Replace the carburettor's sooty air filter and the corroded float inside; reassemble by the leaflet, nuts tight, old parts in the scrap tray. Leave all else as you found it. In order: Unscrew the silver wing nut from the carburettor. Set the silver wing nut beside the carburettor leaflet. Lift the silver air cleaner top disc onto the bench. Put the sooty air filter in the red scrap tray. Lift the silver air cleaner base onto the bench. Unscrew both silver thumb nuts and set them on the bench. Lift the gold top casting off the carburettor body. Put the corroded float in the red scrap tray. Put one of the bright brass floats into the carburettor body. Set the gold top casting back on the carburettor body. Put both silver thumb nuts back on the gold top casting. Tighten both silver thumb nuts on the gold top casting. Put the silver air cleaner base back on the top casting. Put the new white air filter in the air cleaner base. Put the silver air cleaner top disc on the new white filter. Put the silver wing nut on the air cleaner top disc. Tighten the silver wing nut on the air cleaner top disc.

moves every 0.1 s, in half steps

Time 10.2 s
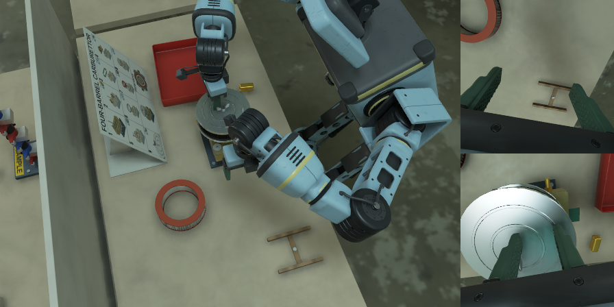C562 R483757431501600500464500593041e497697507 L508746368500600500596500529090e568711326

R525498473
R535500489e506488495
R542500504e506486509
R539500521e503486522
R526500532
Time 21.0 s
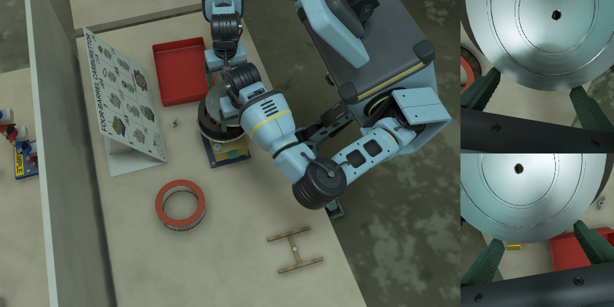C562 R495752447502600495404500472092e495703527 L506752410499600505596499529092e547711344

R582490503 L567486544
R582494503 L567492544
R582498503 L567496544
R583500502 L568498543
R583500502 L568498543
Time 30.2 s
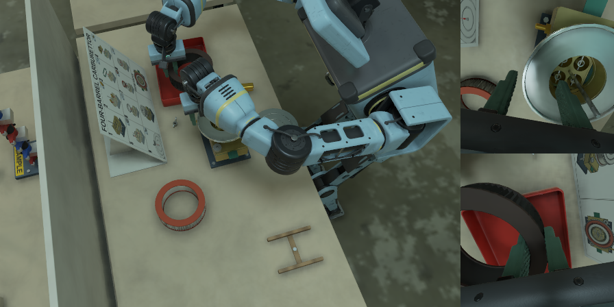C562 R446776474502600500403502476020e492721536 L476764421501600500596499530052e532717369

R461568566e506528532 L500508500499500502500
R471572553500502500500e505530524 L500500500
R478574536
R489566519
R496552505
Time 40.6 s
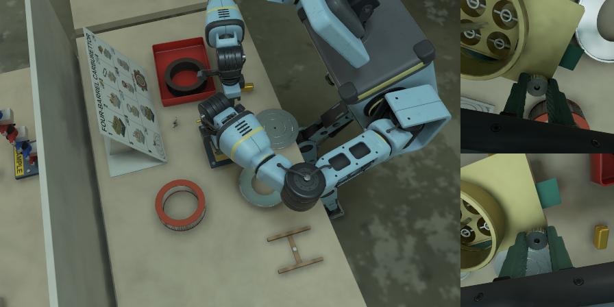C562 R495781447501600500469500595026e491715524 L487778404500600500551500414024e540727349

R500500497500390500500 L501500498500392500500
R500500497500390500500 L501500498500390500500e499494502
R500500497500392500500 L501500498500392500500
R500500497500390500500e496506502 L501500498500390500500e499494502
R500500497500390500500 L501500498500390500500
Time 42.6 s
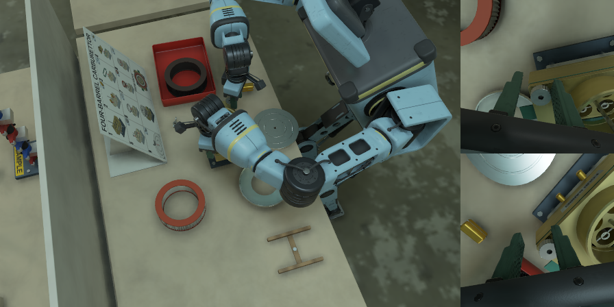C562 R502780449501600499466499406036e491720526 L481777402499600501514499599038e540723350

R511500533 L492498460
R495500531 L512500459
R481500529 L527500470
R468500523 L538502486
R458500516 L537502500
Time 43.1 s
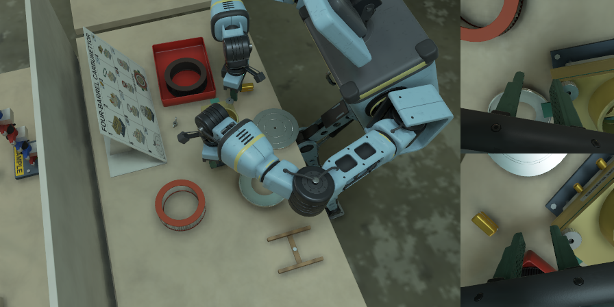C562 R501779456502600500467501406034e492721533 L485777393498600500513500599035e544723345

R457500501 L533502509
R462500487 L529502519
R472502477 L522502531
R482502464 L507504538
R502502457 L487504531
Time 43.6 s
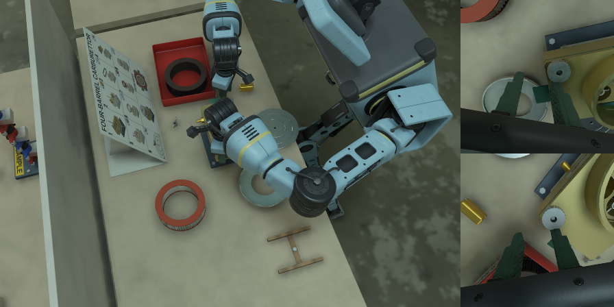C562 R492779454500600501464501407035e491721531 L491777398501600499514501599036e545723343

R520502463 L474502525
R539502471e497492473 L460500520
R544502488 L456500502e482496524
R539502501 L464500488e492490514
R534502510 L470500480e494498508
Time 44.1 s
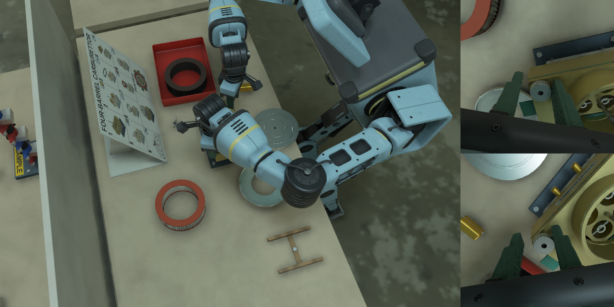C562 R499779448500600498466498406038e491719526 L483777402501600502515498599038e540723350

R529504524 L478500469e504500495
R516504536 L492502460
R495502534 L511502461
R481502529 L527504470
R471502523 L537504483
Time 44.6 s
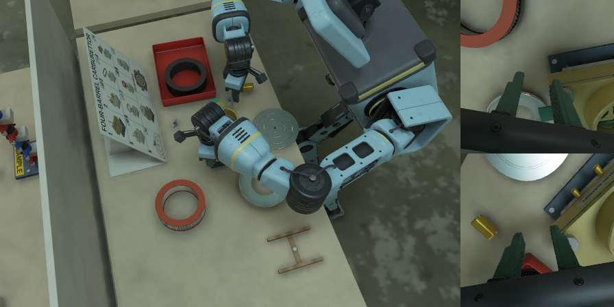C562 R502779455502600499467500406034e492720532 L483777394498600500513500599036e543723346

R458502516 L541504498
R457502501 L533504509
R461502489 L529504519
R471502476 L522506531
R479502465 L507506538
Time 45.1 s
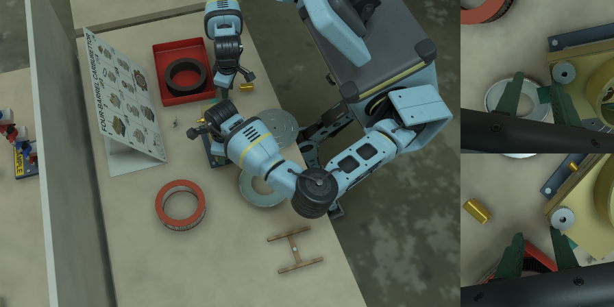C562 R493779457501600502465502406034e492721533 L491777396500600499514501599036e545723343

R502504457 L487506531
R517504463 L477504525
R528506466 L469504525
R521508478502498497476 L477506515499496502476
R509504487 L490504510499498502500
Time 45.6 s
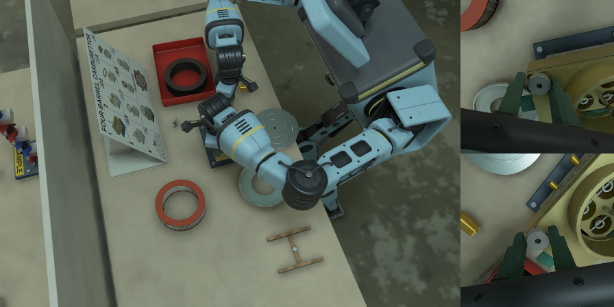C562 R495780447501600501465501406026e490721525 L487778403501600500514500599027e541723349

hold
hold
R501500498498492499500 L498500499500492500500
R501500498498454499500e499498504 L498500499500454500500e503490500
R501498498500412500500 L498498499500414503500
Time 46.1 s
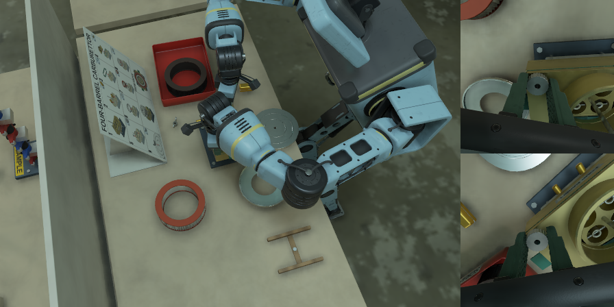C562 R495780447501600500489500401026e490721525 L487778403500600500490500599026e541723349

R501496498500394500500 L498498499499394502500
R501496498500392500500 L498496499500390500500e502488501
R501496498500392500500 L498496499502392501500
R501496498500392500500 L498496499500392503500
R501500498500392500500e500502500 L500500497500390500500e501490498
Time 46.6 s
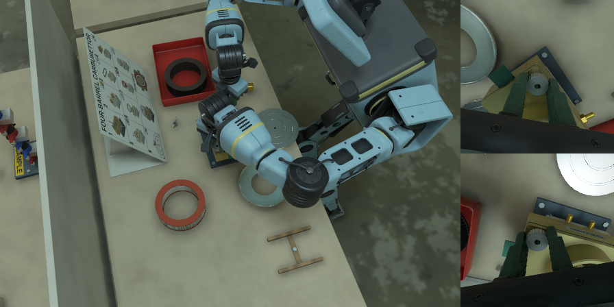C562 R495779447500600500580500439026e490723525 L487777404500600500410500543026e541721349

R501498498500398500500 L500498497500398500500
R501496498500436500500 L500498497500436500500
hold
hold
hold
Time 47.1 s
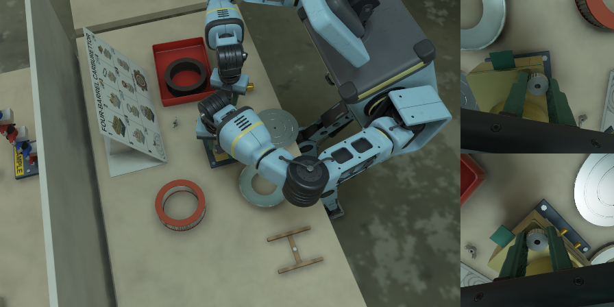C562 R495779447500600500596500474026e490723525 L486777404500600500400500505026e541719349

R504480501500506500500 L502480494498506499500
R508464503500516500500 L503462490498514499500
R513470509500534500500 L504468481499532502500
R518490513501554498500 L506490475500552500500
R521510518501572498500 L508510466498568499500e515506476
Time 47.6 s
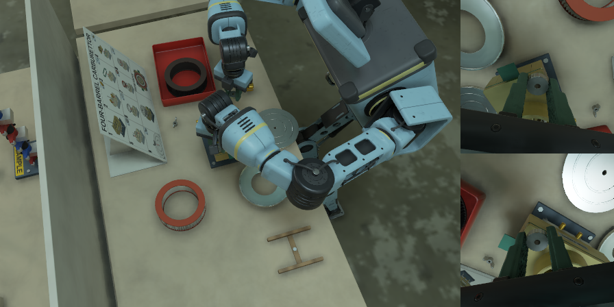C562 R499774449501600500583499444026e491720526 L488772399500600500407500536026e543718347

R526524522500582500500 L508522462498580499500e520512473
R529534521498586499500 L510528460500584500500e517522473
R529538521498588499500 L510532460500584500500e521520471
R528542523501590498500 L511536458498586499500
R528540523501590498500e502508514 L509534457498586499500
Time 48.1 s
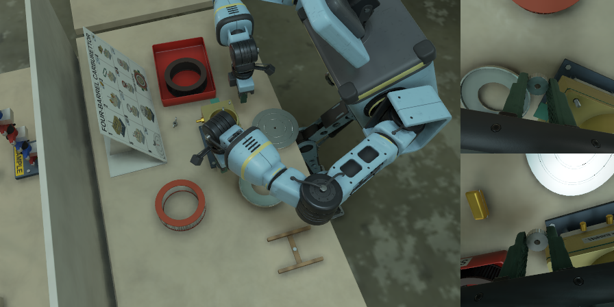C562 R506784456501600500514500401026e491723531 L490780388500600499461501592026e548723339

R529540521501588498500 L509534457498586499500
R529538521500588500500 L508534459500586500500
R528540523500590500500 L510536460500586500500
R526540522500588500500 L510532460498584499500e524514478
R529540521500588500500e502522511 L511534458498586499500e524512478
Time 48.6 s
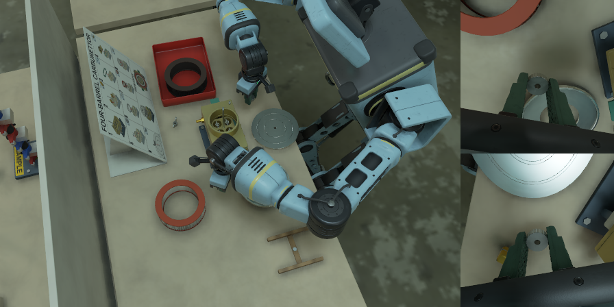C562 R514795462501600500435501424026e492728535 L493790376500600499541501591026e554729333

R529538521500586500500e503520510 L509534457500586500500e523514479
R526532519501574498500 L508534459500586500500e524514481
R519530514501560498500 L510532460498582499500e523514482
R511532508500540500500 L508530466498572499500e521514485
R505532504500518500500 L505524474500556500500e514510491
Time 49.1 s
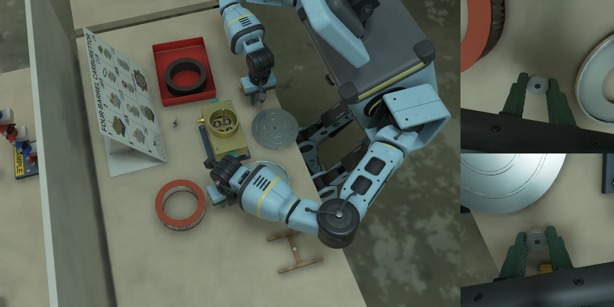C562 R520803465501600500405501468026e492734537 L495798366500600499590500544026e560733328

R503530502500506500500 L503526485500534500500
R500524500 L503532492500514500500
R500512500 L500530497499504502500
L500524500
L500512500500500500500
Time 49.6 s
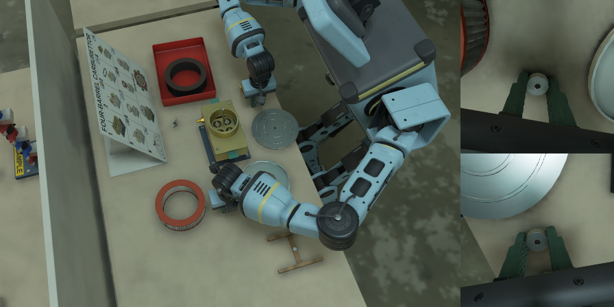C562 R520808466501600500404501471026e492737537 L495806364499600499596501529026e561736328

hold
L500500500
hold
R500500500500500500500
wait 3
R500500500500500500518 L500500500500500500518
hold
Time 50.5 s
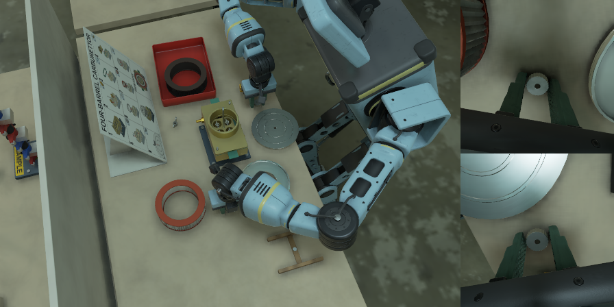C562 R520808466500600500404500471038e492737536 L495806364499600499596501529037e561736328

hold
hold
L500498500
R499484502 L499480504500498500500
R496466502500500500473 L497456510500494500540
R486446512 L497438530500484500540
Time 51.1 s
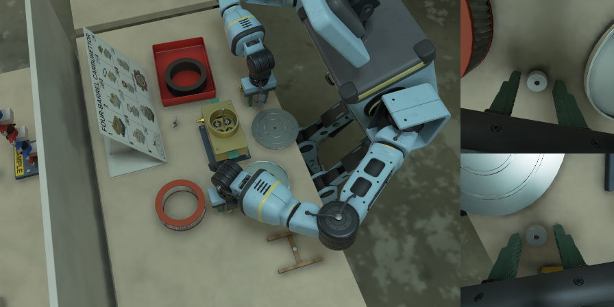C562 R520804466500600500404500471037e492735537 L495801365499600499595501531045e561734328

R473434523 L498430553501472498540
R459432532 L495426568500464500540e471462523
R450438540 L494426572500462500536
R446442542 L494426572501460498500
R446444542 L495428571501460498500
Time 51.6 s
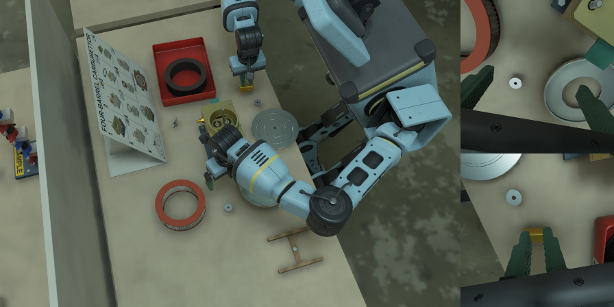C562 R510788474501600500404500471017e498725552 L494783381500600499582501557109e553725334

R448446541 L495426571500460500500
R450450540e525478543 L495428574500460500500e466454542
R458458534500500500500e522480531 L495428574500460500500e481472526
R469470525 L494430572502460501500e470454550
R483484513 L494446575501458498500
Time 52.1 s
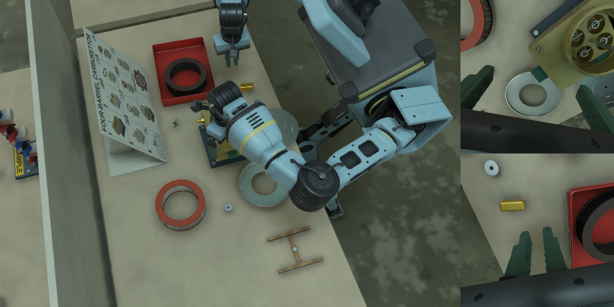C562 R496774485501600500404501471017e504720562 L493761403500600500551500586110e544714346

R495494504 L493464577500458500500
L494500575500458500500
L494532572500460500500
L495544558502468501500
L498538540502478501500
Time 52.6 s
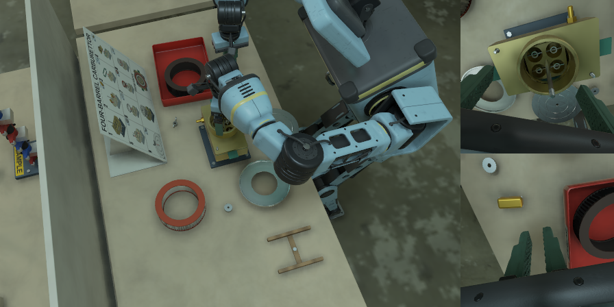C562 R495773486501600500404501471017e504720563 L491762422500600499516501599110e536712361

L501522523500486500500
L500508507e498498506
Le502492501
hold
hold
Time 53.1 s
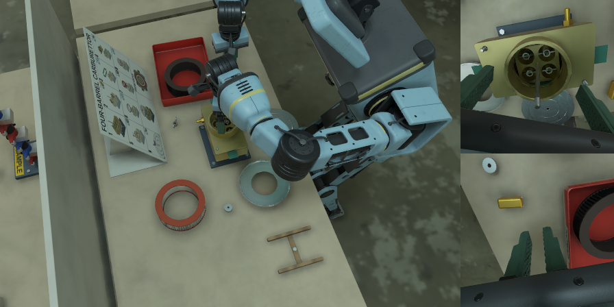C562 R495773486501600500404501471017e504721562 L491765425500600499510501600110e535712363

L499514502503500500500
L497528500
L497530500
L498526499
L500524500
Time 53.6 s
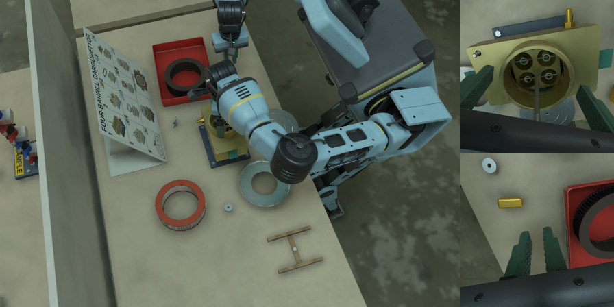C562 R495773486501600500404501471017e504721562 L491771425500600500510500600110e534716362

L500522500
L500514500
hold
hold
L500500500502502501475
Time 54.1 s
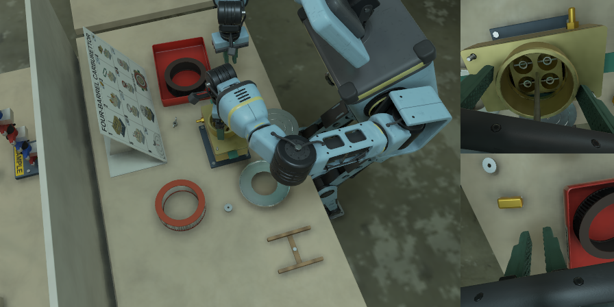C562 R495773486501600500404501471017e504721562 L491774425500600500510500600110e534718362

hold
L500500500500500500500
hold
hold
hold
L500476500
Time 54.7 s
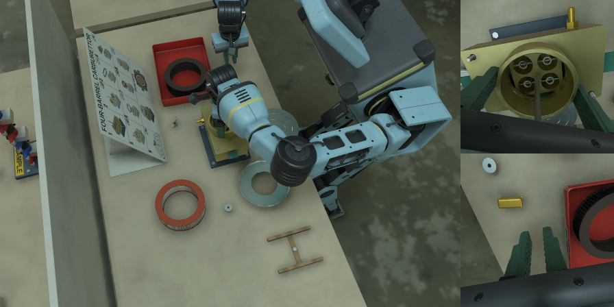C562 R495773486501600500404501471017e504721562 L491774425500600501510499599096e534718362

R500498497500498500500 L500452500497500500500
R501492478500484500500 L501434498
R504484458500466500500 L502428494e509462502
R505474436500450500500 L503418485e515458493
R504468421500440500500 L507414478e517458490
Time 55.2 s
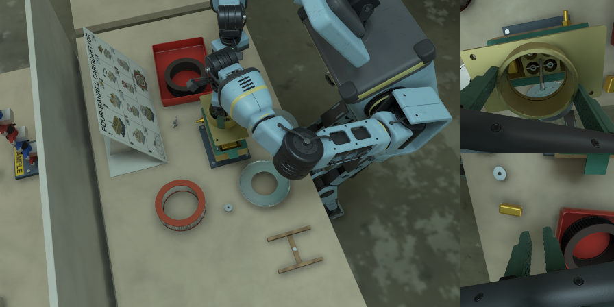C562 R496769474501600500417501444017e500718554 L491755423500600500510500599096e536709362

R504468414500434500500 L509412467e522460484
R504466414499430502500 L514418453e530460473
R505466412499430502500 L521440434e536474454
R505464412500432500500 L528464419e542490439
R506466410500430500500 L529484407e547506430
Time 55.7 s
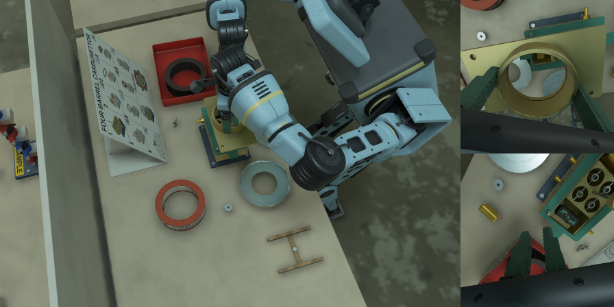C562 R497760450502600500469501405017e492713529 L497739406499600500511500599096e545701352

R505466412499432502500 L531496404e552510429
R504466414499434502500 L531500404e554512433
R504470421499438502500 L531500404e555514439
R503476438499450502500 L530500405e556516444
R502482457500466500500 L530500405e558518448
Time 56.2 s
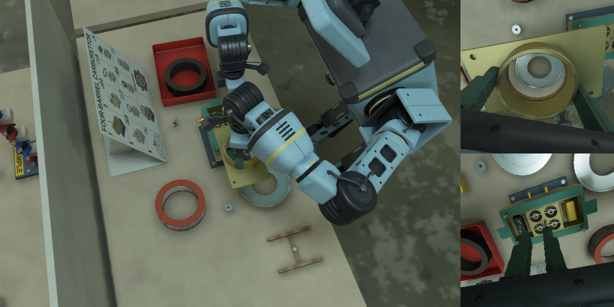C562 R498752429501600500524500403017e493710507 L505740379499600500511500599096e560705333

R501492478500482500500 L530500408e559514454
L530500413e557514460
L523500432e543512472
L516498452500498497500e530506483
L508496476
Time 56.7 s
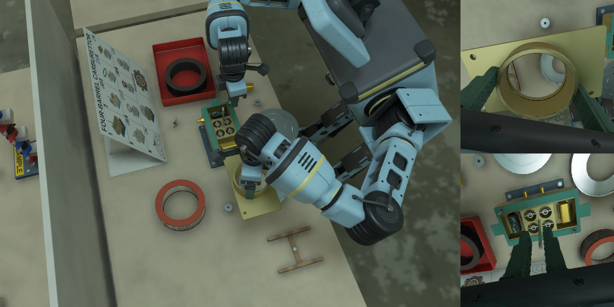C562 R498751427501600500529500404017e493710504 L511741360500600500510500600096e574709323

hold
L500498500
hold
R499502502
R490514510
R479530522
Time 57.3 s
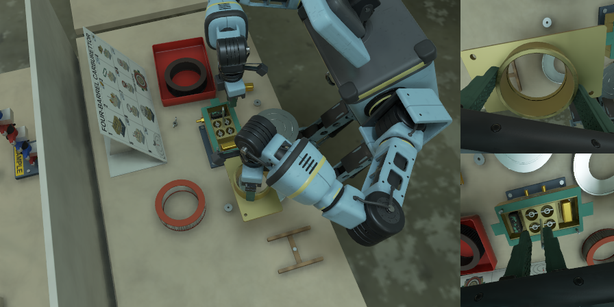C562 R497752428501600500529499404017e493710505 L511741360501600500510500600096e574709323

R470550535
R463562540
R464566538
R467566535
R474554525
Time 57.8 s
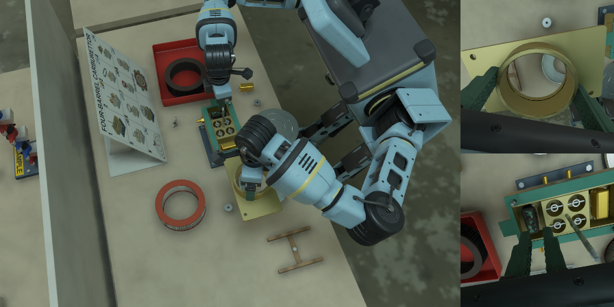C562 R487770439501600500529500404017e490720515 L511741360501600500510500600096e574709323

R483538517e499512519
R493520510
R498504503
hold
hold
R503510500
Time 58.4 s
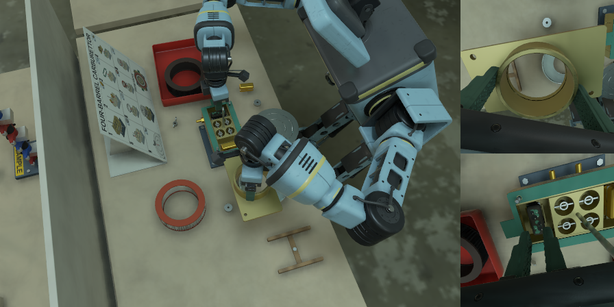C562 R486774441501600500529500404017e490722518 L511741360501600500510500600096e574709323

R503524500
R502532501
R500534500
R500532500
R500528500
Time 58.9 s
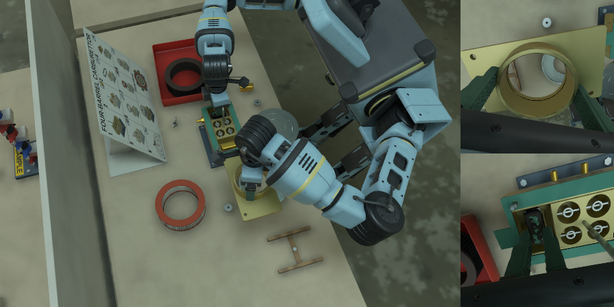C562 R486782441501600500529500404017e489727518 L511741360501600500510500600096e574709323

R502518501
R502506501500498500509
hold
hold
hold
R500500500
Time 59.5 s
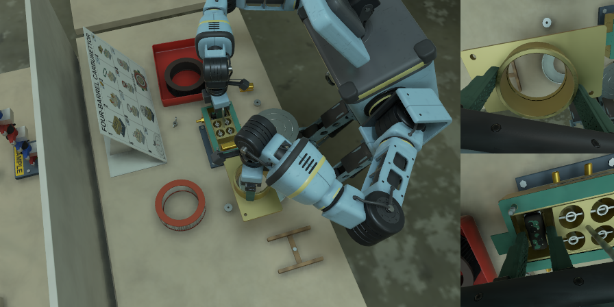C562 R486785441501600500529500404026e489728518 L511741360501600500510500600096e574709323

R500508500
R500514500
R500518500
R500516500
R500510500
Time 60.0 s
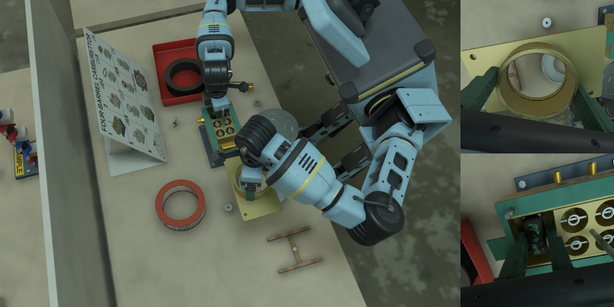C562 R486788441501600500529500404026e489730518 L511741360501600500510500600096e574709323

hold
hold
R502500501500500500474
hold
hold
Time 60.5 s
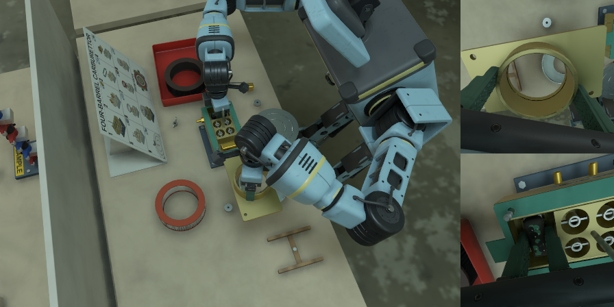C562 R486788441501600500529500404021e489730518 L511741360501600500510500600096e574709323

hold
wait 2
R500476500
R499450502502502501500
R496436509502510501500
R491436518500522500500
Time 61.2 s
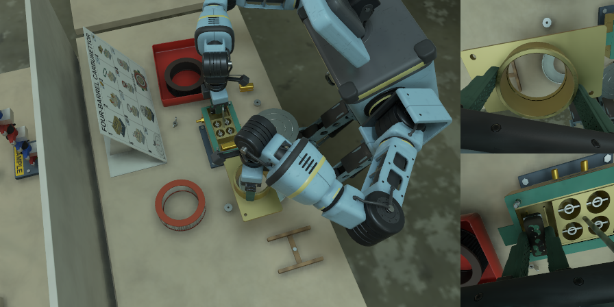C562 R485778442501600501524500403021e490725518 L511741360501600500510500600096e574709323

R483450537501544498500
R474470555501562498500
R467486568500576500500e508488563
R464498573500584500500e512490568
R464506576500586500500
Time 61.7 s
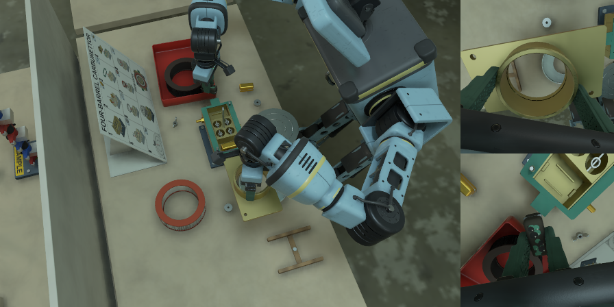C562 R477772459501600501458501409021e492721532 L511740360500600500510500600096e574709323

R464510576500586500500
R464516576500586500500
R463516574502586501500
R463518574502586501500
R464516573500586500500
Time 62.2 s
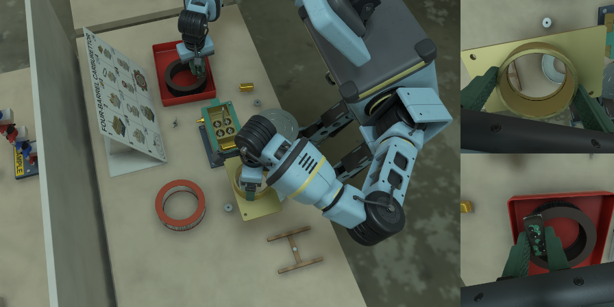C562 R467777480501600501405502469021e497724549 L511741360501600500510500600096e574709323

R463516574500586500500e522504548
R461516576500586500500e522498544
R463516574500586500500e522508541
R463514574502586501500e520510534
R463518574502586501500e519510531
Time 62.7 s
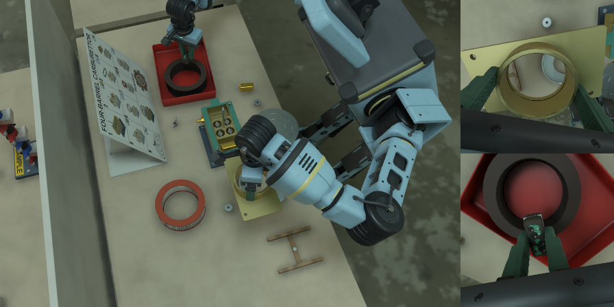C562 R458781499502600501409501542021e503726561 L511741360501600500510500600096e574709323

R461516573500586503500e519504529
R464526573500584500500
R465534571500580500500
R469556562500570500500
R477570545502554501500
